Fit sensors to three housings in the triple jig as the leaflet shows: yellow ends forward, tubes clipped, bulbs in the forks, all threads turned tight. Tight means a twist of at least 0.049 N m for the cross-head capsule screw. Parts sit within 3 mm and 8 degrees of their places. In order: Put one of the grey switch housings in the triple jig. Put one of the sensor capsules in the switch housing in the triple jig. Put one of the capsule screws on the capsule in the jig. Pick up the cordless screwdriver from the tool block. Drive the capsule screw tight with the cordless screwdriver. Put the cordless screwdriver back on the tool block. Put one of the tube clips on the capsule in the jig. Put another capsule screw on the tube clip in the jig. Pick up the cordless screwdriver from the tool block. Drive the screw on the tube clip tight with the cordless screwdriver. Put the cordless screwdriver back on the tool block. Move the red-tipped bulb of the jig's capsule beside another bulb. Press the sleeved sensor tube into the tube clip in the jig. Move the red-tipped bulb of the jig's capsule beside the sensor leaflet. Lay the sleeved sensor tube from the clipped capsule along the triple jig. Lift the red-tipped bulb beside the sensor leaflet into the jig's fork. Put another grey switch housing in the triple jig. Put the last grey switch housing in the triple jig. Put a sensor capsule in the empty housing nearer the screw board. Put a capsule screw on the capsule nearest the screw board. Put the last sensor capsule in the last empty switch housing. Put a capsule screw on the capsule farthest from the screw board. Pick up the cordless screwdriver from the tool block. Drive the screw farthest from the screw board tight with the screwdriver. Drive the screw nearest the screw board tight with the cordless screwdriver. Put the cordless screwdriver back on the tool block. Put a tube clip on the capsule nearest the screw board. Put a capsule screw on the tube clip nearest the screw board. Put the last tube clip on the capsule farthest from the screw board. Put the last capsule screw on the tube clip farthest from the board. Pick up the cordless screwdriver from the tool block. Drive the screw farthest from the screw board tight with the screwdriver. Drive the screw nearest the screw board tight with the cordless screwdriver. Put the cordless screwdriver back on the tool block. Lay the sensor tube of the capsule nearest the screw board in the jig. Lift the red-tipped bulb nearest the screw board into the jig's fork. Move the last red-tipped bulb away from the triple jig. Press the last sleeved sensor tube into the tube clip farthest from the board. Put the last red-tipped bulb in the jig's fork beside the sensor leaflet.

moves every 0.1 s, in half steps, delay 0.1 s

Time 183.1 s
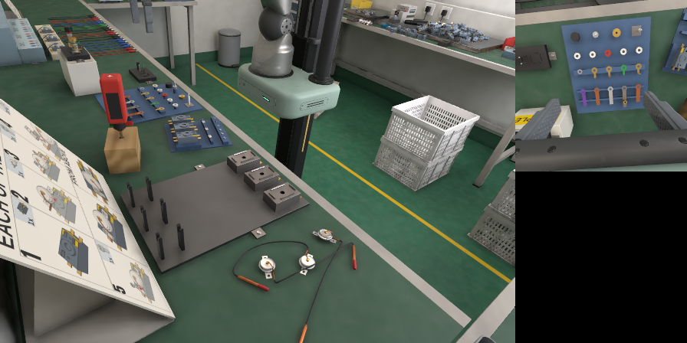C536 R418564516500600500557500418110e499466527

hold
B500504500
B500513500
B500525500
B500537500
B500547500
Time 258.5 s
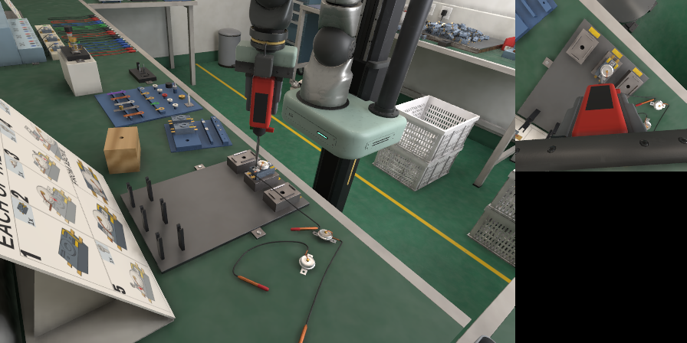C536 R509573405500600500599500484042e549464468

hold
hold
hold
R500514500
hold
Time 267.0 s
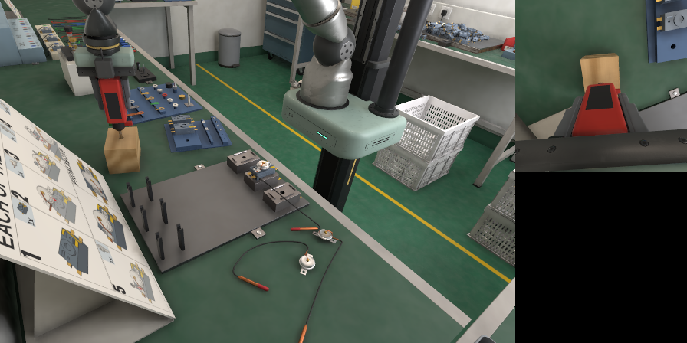C536 R425587423499600502597500525059e501489453

hold
R501496502
R501476502
R500452500
R500430500
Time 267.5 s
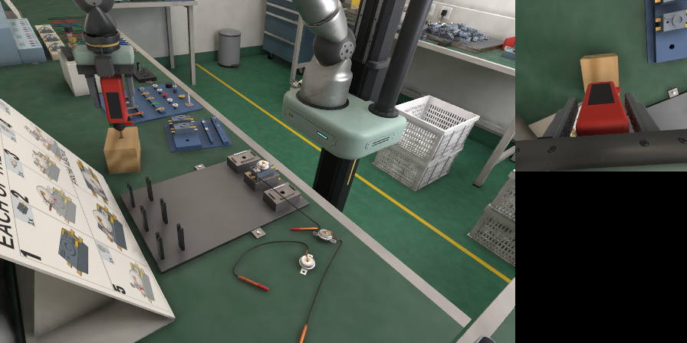C536 R425585423499600502597500525062e502489453

R502416499
R506414495500504500500
R514424486500508500500
R540464467500520500500
R563504447500532500500e542482475
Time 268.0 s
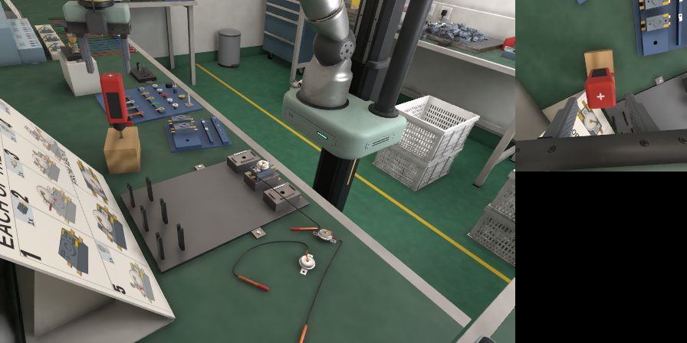C536 R427563422499600501598501522062e508483456

R572522440499536498500e542486470
R572524440499536498460e539488475
R575522443500536500460
R579524445500536500465
R578524450500536500500
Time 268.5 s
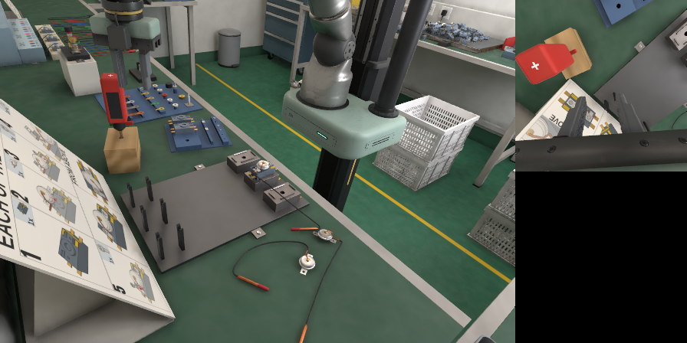C536 R446567406500600501599501489023e520479449

R578522453499536498500
R581522456499536498500
R583522462500536500500
R584524463500536500500
R585522465500536500500
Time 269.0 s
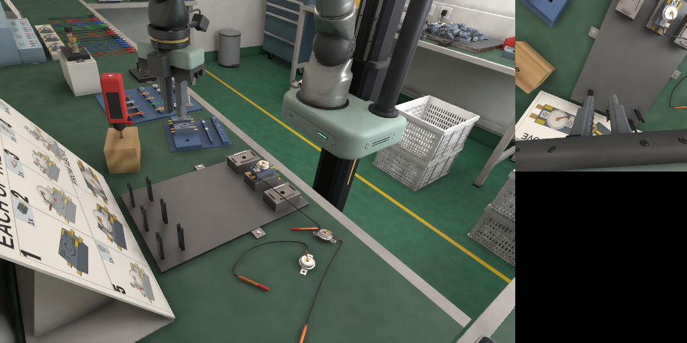C536 R469574394500600501589500455018e531475446

R587522467499538498500
R587522467499538498500
R587524467500536500500
R588524468500536500500
R587522467500536500500
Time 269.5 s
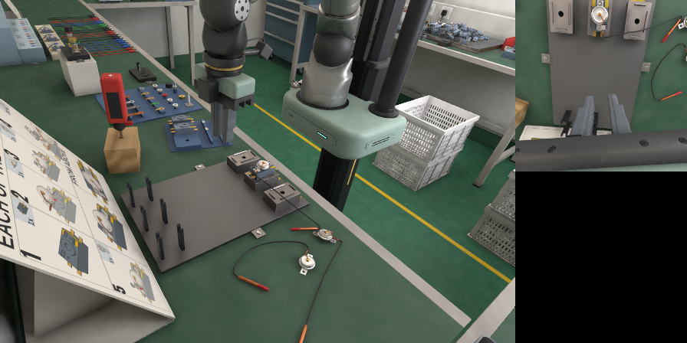C536 R493580385500600500568500427018e541474444

R587522467499536498500
R587524467499536498500
R585524468500536500500
R585528468500536500500
R582534468500536500500
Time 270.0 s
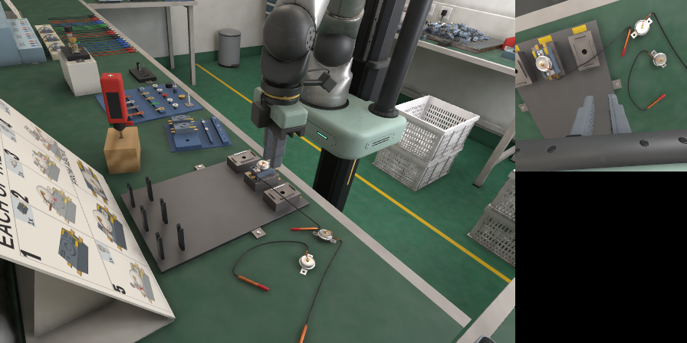C536 R517587376500600500539500408018e551474440

R573552472500532500500e538520461
R559570477500524500500e531528453
R538582484499516498500e514534449
R518584493499508498500
R507570499500504500500
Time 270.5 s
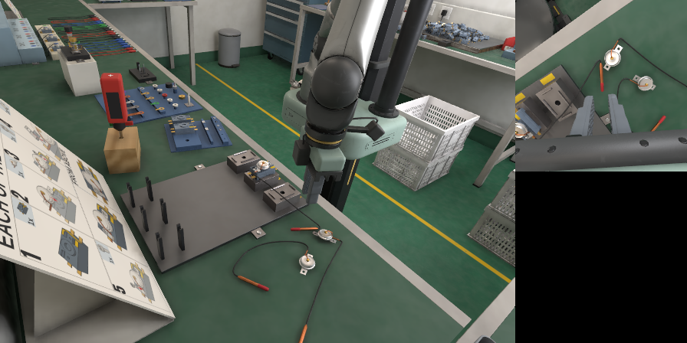C536 R535603369500600500513500401018e559481428

R503550500
R500526500
hold
R500500500
hold
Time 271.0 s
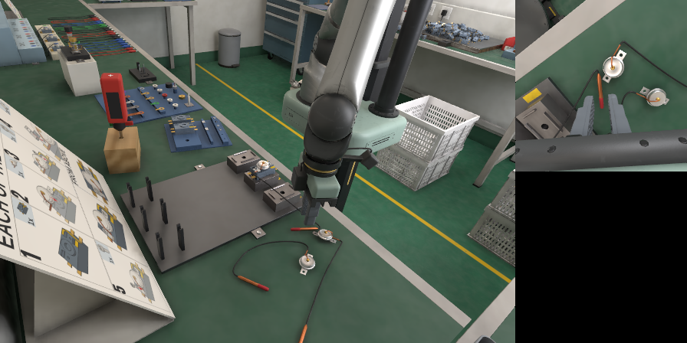C536 R536615369500600500512500401018e559486421

R500504500
R496518501
R493534501
R494540499
R497534500
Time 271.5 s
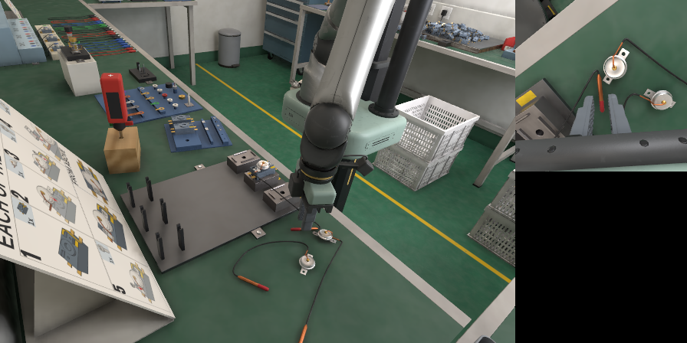C536 R535620369500600500512500401018e558488419

R500520500
R500508500
hold
R500500500
R500500500500500500497
hold
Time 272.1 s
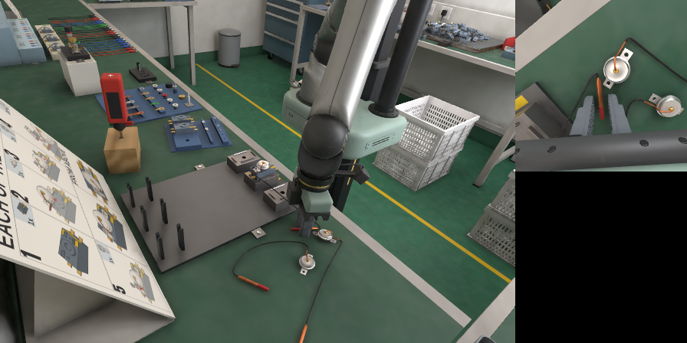C536 R535624369500600500512500401018e556491416

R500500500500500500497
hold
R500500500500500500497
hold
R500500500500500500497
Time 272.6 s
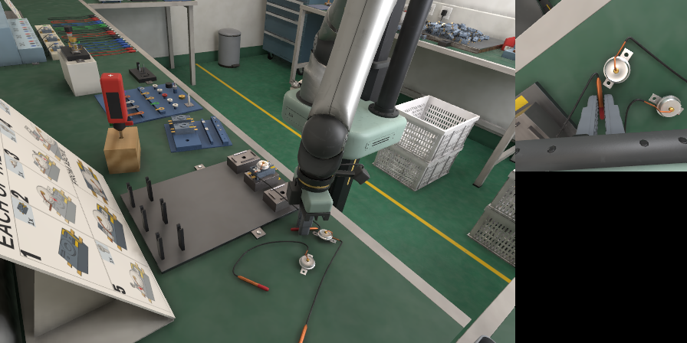C536 R535624369500600500512500401008e556491416

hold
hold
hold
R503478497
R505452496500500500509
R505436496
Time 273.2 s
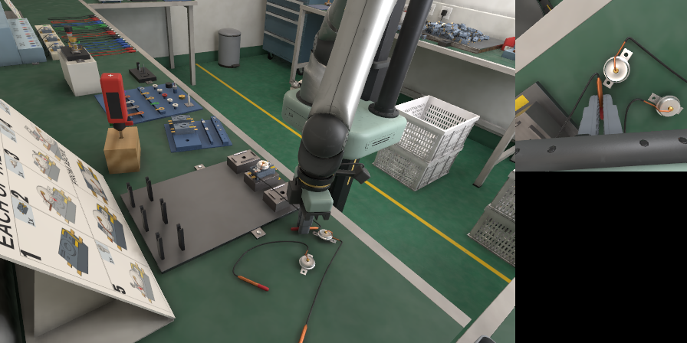C536 R535622369500600500512500401005e557490417

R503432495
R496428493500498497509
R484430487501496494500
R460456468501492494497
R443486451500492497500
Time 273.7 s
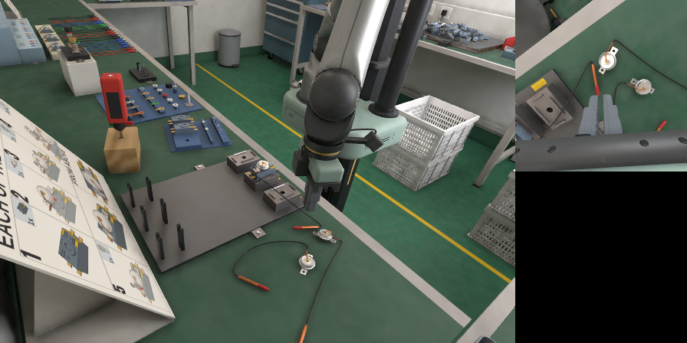C536 R534603367502600500513500401005e558482427

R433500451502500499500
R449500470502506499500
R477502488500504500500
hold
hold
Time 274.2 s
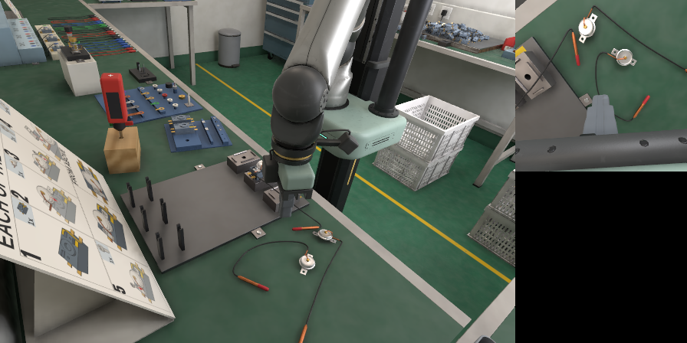C536 R521601357504600501514500401000e551487421

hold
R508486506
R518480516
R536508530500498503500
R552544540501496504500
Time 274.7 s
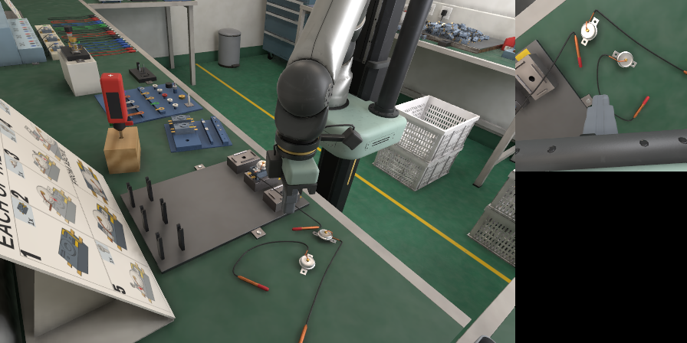C536 R523599359504600500514500401000e552485423

R558560545500496503500
R552560543498498504518
R533554527
R513542510
R501524502
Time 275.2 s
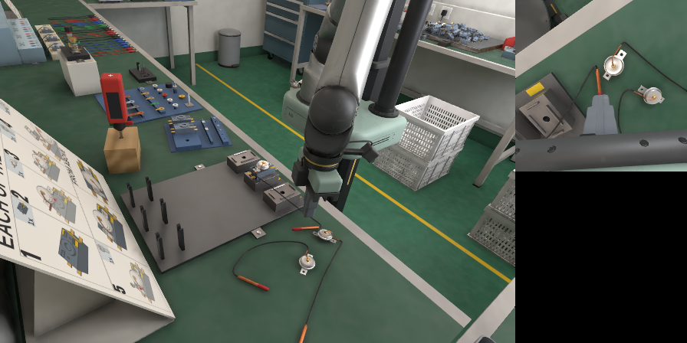C536 R536613369500600500516500401000e558485423

R500506500500498500500
R500500500
R500500500
hold
hold
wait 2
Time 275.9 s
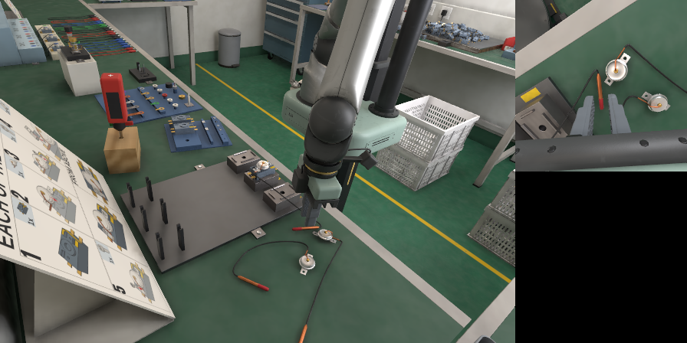C536 R536616369500600500517500401018e558486421

R502500499
hold
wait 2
R497516503
R494532502
R496534501
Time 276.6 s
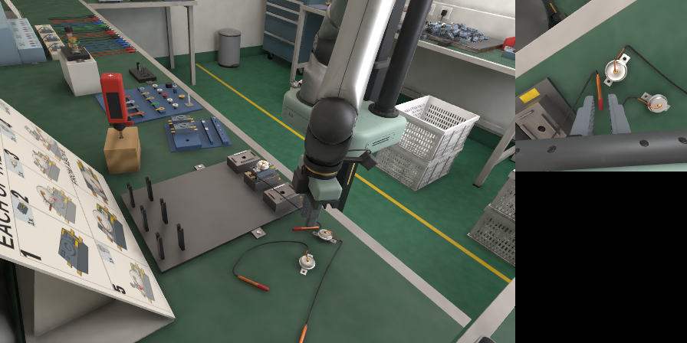C536 R536618369500600500517500401018e557487420

R498528501
R500518500
hold
R500500500
R500502500500500500496
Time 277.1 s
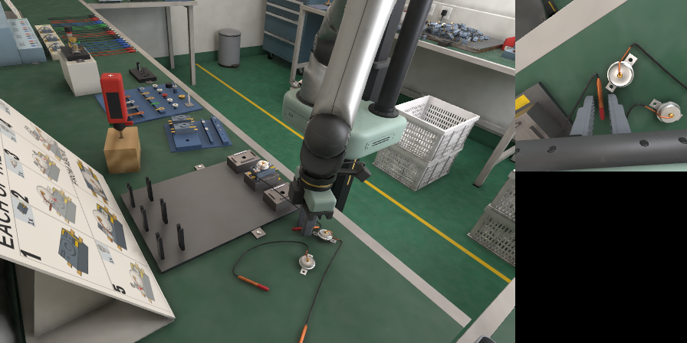C536 R536624370500600500517500401018e556491417

hold
R500500500500500500496
hold
R500500500500500500497
hold
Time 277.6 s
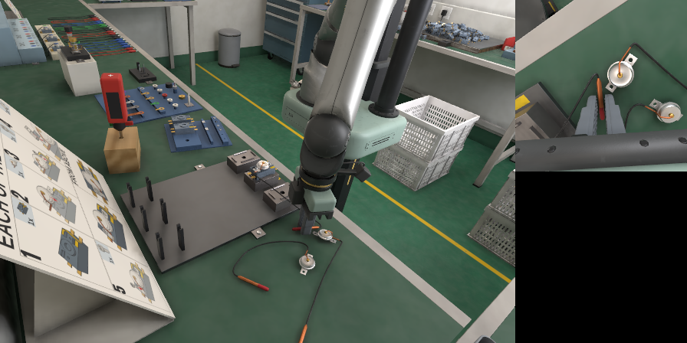C536 R536624370500600500517500401010e556491417

R500500500500500500497
hold
hold
R500500500500500500506
hold
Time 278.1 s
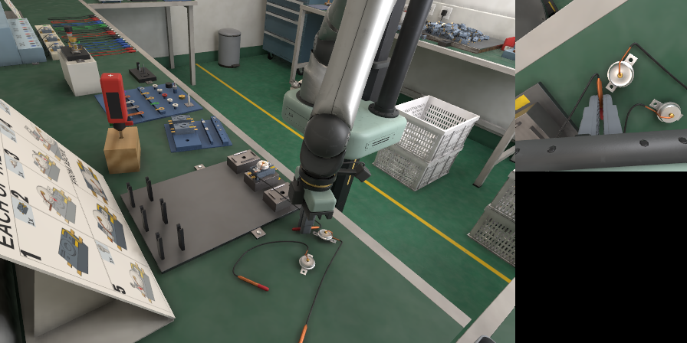C536 R536624370500600500517500401005e556491417

hold
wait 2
R502478499
R505454496
R507438496
R505434496
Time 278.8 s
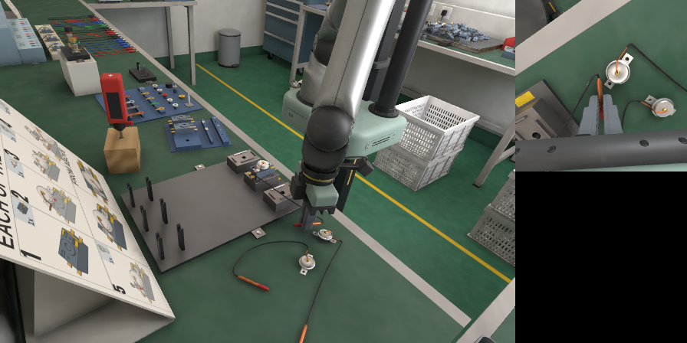C536 R536619369500600500517500401005e557488420

R498428494502500496500
R485430489502498493500
R464454470502494496500
R448484450502492499500
R435500447500498500500
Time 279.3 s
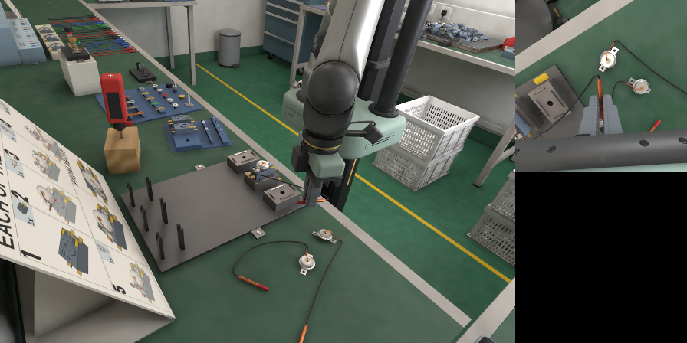C536 R533601366503600501519500402005e556482427

R431500458500508500500
R437500472498520501500
R445502481498526501500
R453500490500528500500
R452500496500530500500
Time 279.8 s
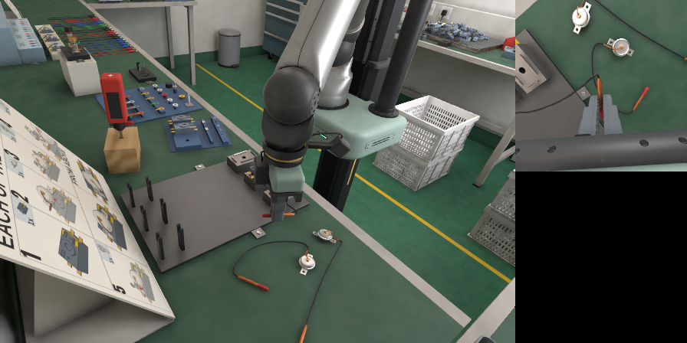C536 R516601355503600501508500400005e549489419

R452500499498530501500
R454500502498530501500
R454502502500530500500
R454504504500528500500
R454504507500528500500
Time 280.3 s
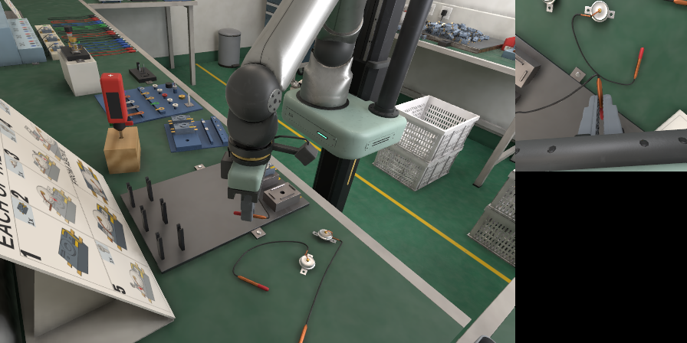C536 R503602355503600500479500402005e544492417

R455504512500530500500
R455506514500530500500
R456506516500530500500
R457508517500530500500
R457508520500528500500
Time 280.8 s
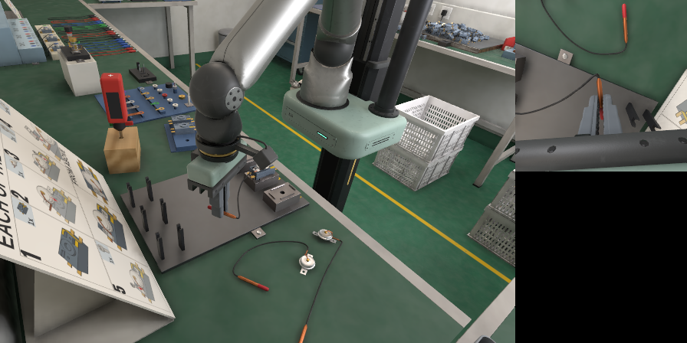C536 R492603357503600499455500411005e539495415

R460506523500528500500
R461506525500530500500e492506496
R462504526500530500500
R468504527500526500500
R480502519501516502500
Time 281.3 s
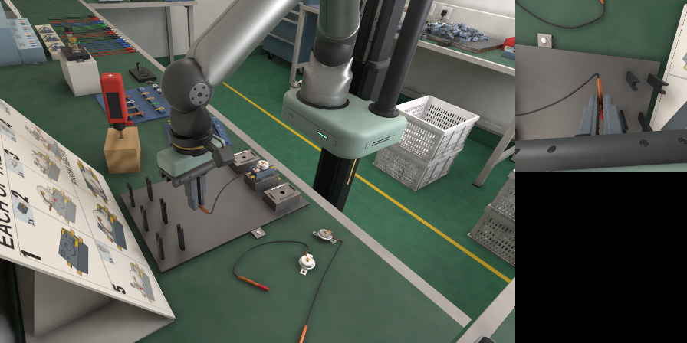C536 R479605364503600498429500429005e536497415

hold
R500500500
hold
hold
R486502514500512500500
R472502529500526500500
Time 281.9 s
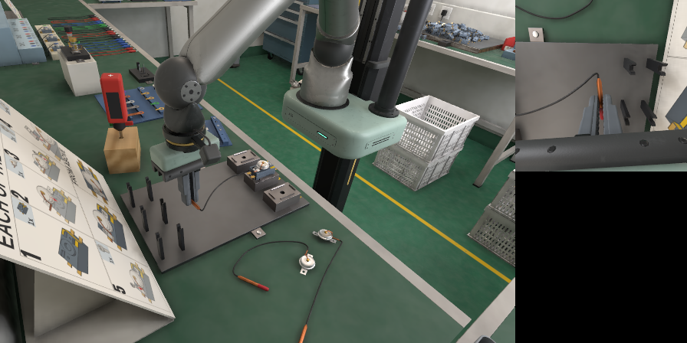C536 R477605366502600498424500435005e535497415

R468502537499530498500
R472504539500530500500
R472504542500530500500
R474502540500524500500
R478500526500506500500
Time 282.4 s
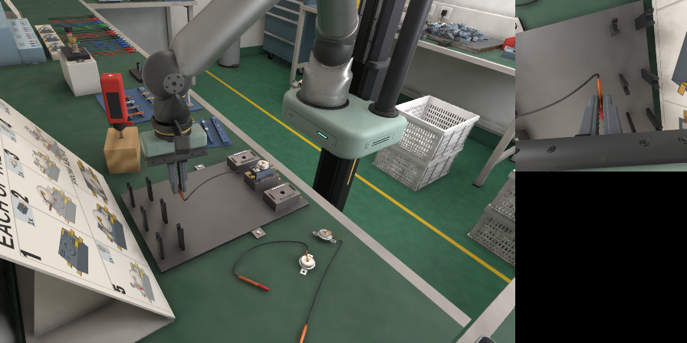C536 R469606376502600497410500457005e532497417

R484500508500488500500
R489500499500478500500
R492500496500476500500
R495500494500476500500
R494502492500476500500
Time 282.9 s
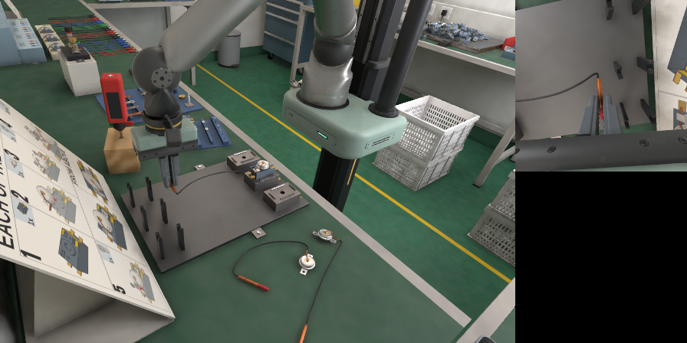C536 R464606379502600497414500449005e528497418

R492500494500476500500
R493500495500476500500
R495500494500476500500
R495502494500476500500
R493502495500476500500
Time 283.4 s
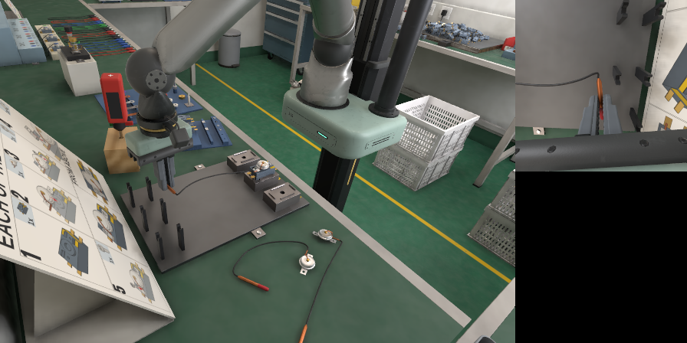C536 R463606377502600498428500431005e525498419

R492500494500476500500
R494500492500476500500
R492500494500478500500
R493500495500478500500
R495500494500476500500
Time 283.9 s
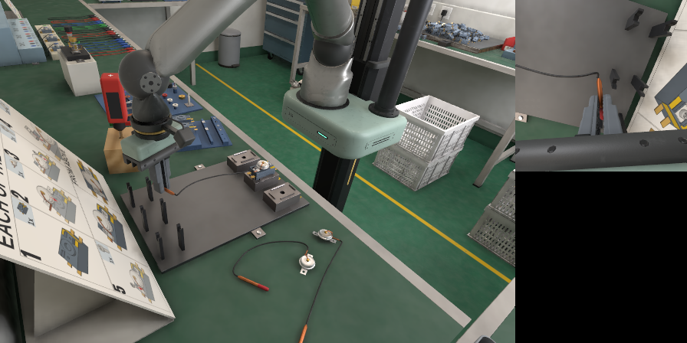C536 R461606376503600499445501416005e522499419

R493500495500476500500
R492500494500478500500
R495500494500480500500
R496500495500484500500
R496500498498490501500
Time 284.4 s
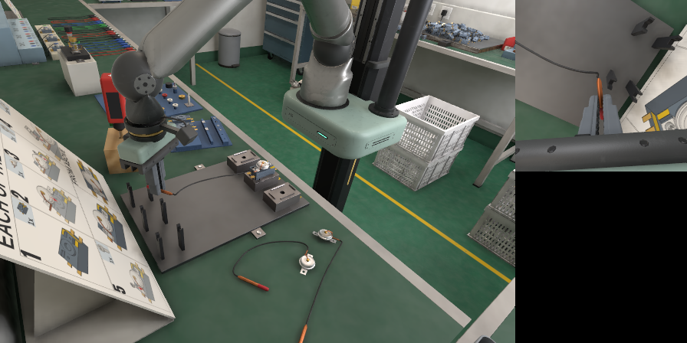C536 R459606374503600500465501406005e520500420

hold
R500500500500500500500
hold
R500500500500500500509
R499500498500494500500
R499500496500488500500
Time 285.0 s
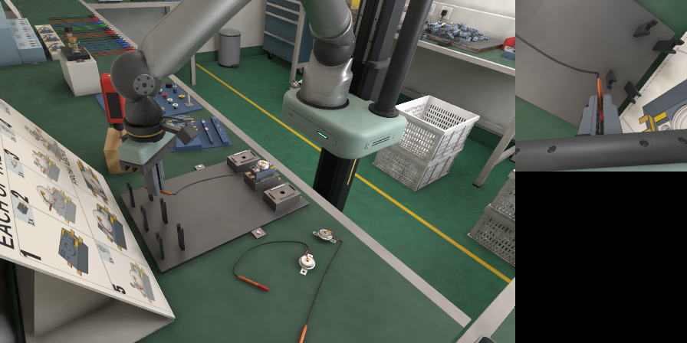C536 R459606374503600499469500405005e520500420

R501500494500486500500
R501500494500484500500
R499500496500484500500
R499500496500484500500
R501500494500484500500
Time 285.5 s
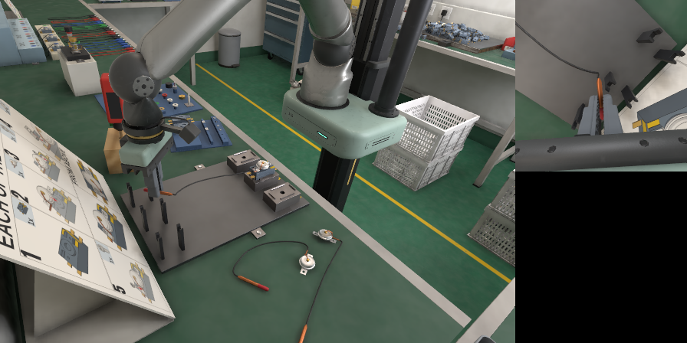C536 R459606373503600500482500402006e518501420

R501500494500484500500
R499500496500484500500
R499500496500484500500
R501500494500484500500
R501500494500484500500
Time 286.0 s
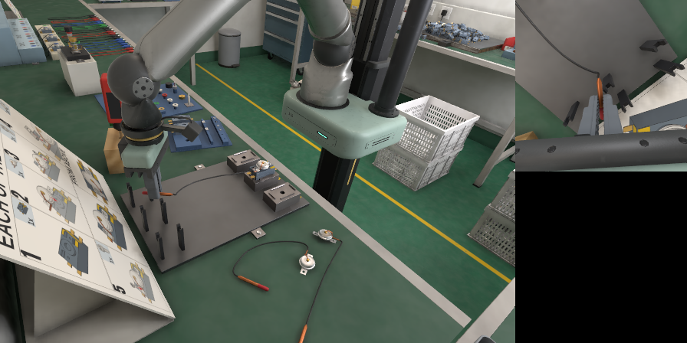C536 R459606371503600500498500400006e517502420

R499500496500484500500
R499500496500484500500
R501500494500484500500
R501500494500482500500
R501500494500482500500
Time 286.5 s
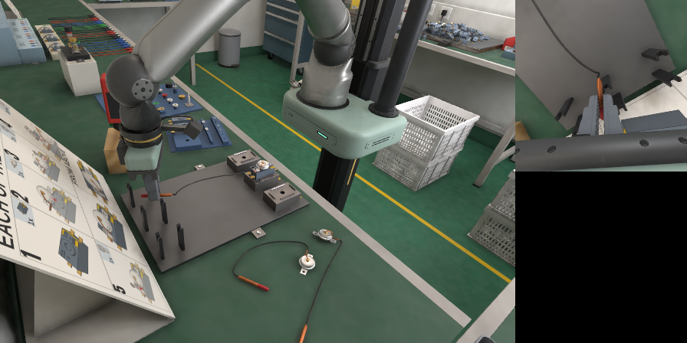C536 R459606370503600501513500401006e516502420

R501500494500484500500
R499500496500484500500
R499500496500484500500
R499500496500484500500
R501500494500484500500
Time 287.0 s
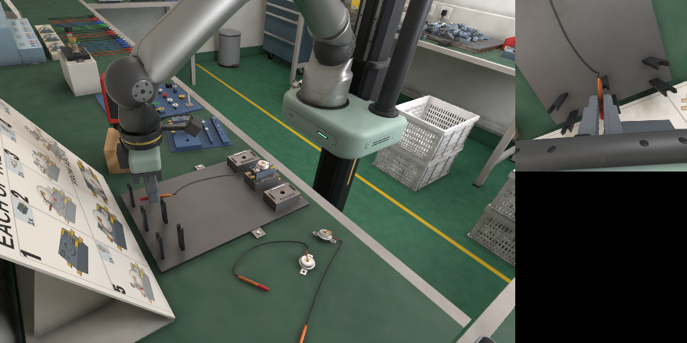C536 R459606368503600501529500404006e515503420

R499500493500484500500
R498500494500484500500
R499500496500484500500
R501500494500484500500
R501500494500484500500
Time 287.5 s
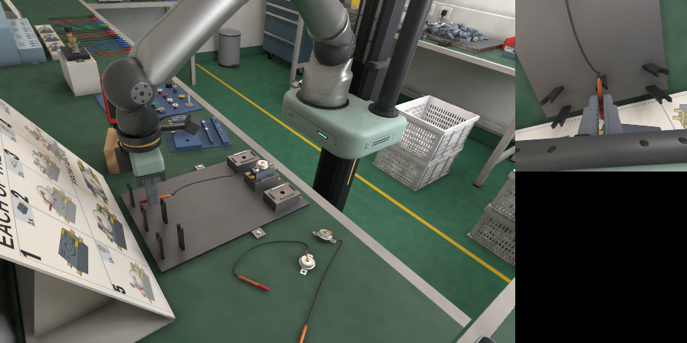C536 R459606367503600502544500410006e514504420

R498500494500484500500
R496498493500484500500
R494500492500486500500
R487500490
R483500489
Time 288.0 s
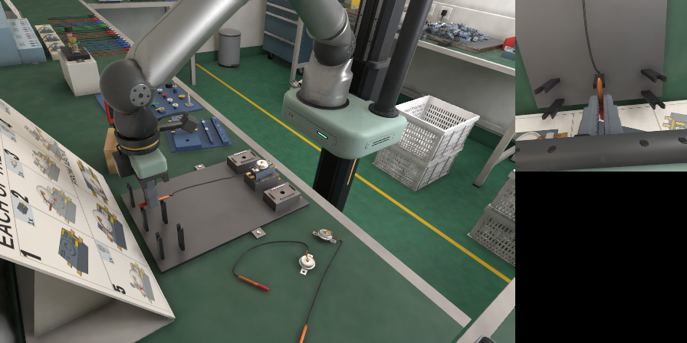C536 R458606365503600502556500417006e513505420

R487500490498500501509
hold
hold
R498500501500500500500
hold
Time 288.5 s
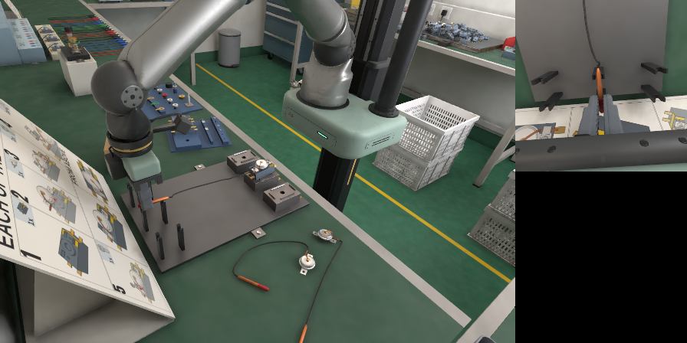C536 R456606363502600502557500418006e512507420

R499500498
hold
hold
hold
R509500511500504500506
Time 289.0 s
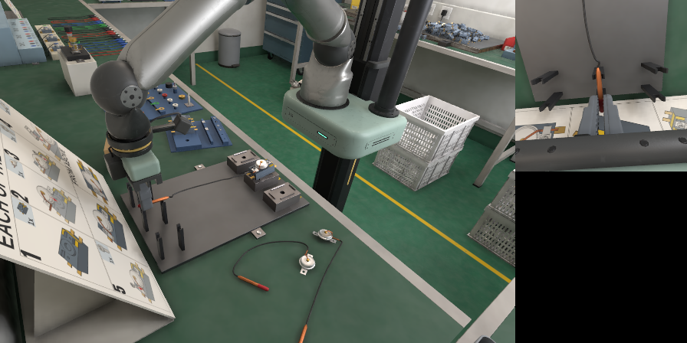C536 R456606363503600502557500418006e512507420

R516500523500510500500
R508498522500518500500
R496500517500524500500
R490500516500526500500e506498498
R490498516500526500500
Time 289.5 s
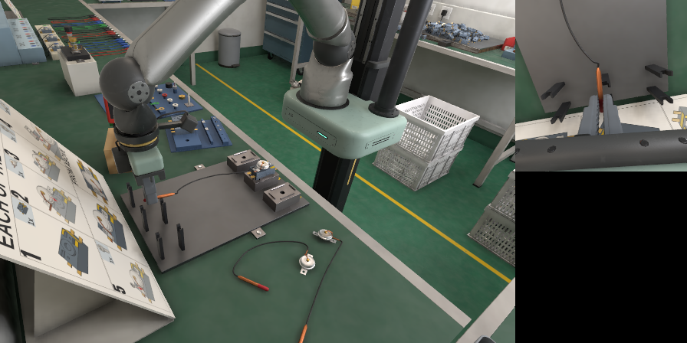C536 R457606368503600501546500411006e513504421

R490500516500526500500
R490500516500526500500
R491500518500526500500
R491502518500524500500
R493510516500524500500
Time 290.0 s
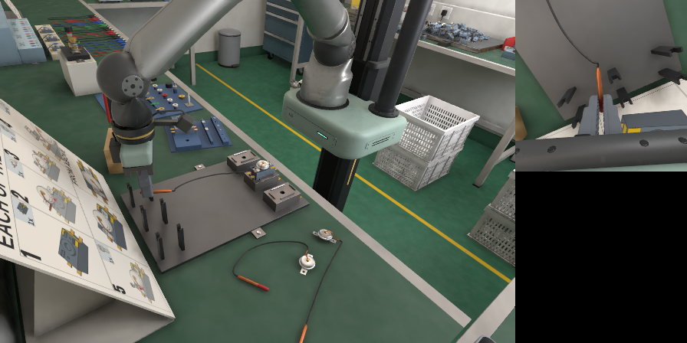C536 R455606372503600500522500402006e514503422

R495522512500520500500
R499544508500512500500
R502562506
R504560502
R504546502
